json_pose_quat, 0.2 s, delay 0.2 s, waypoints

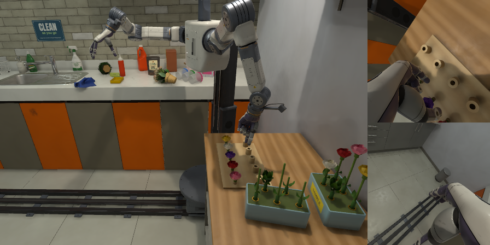R 617 -96 440, 0 0 -100, 100 0 0, 96, tips 15 -12 123, 21 106 124, 4 106 125, -13 107 122, -28 104 102. L 109 565 121, 36 26 -90, 42 81 41, 37, tips 15 -11 124, 15 -82 126, 7 -44 74, -10 -41 66, -21 -39 59. Camera 708 1282 670, -33 -83 -45, -92 38 -2
{"right": {"position": [0.617, -0.096, 0.440], "rotation": [0.000, -0.707, -0.707, 0.000], "gripper": 0.096, "thumb": [0.015, -0.012, 0.123], "index": [0.021, 0.106, 0.124], "middle": [0.004, 0.106, 0.125], "ring": [-0.013, 0.107, 0.122], "little": [-0.028, 0.104, 0.102]}, "left": {"position": [0.109, 0.565, 0.121], "rotation": [0.143, 0.248, 0.941, 0.177], "gripper": 0.037, "thumb": [0.015, -0.011, 0.124], "index": [0.015, -0.082, 0.126], "middle": [0.007, -0.044, 0.074], "ring": [-0.010, -0.041, 0.066], "little": [-0.021, -0.039, 0.059]}}

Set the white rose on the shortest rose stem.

{"right": {"position": [0.617, -0.095, 0.440], "rotation": [0.000, -0.709, -0.705, 0.000]}, "left": {"position": [0.112, 0.524, 0.122], "rotation": [0.186, 0.108, 0.968, 0.126], "middle": [0.007, -0.044, 0.075]}}
